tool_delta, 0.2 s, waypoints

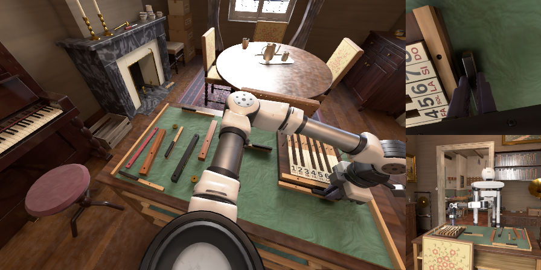R 438 514 194, 0 100 0, -30 0 -95, 11. Base. Head -1 47. Camera 572, 0 74 68, 100 0 0

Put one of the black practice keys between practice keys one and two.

R483477415500500530489 B500500500 E501499
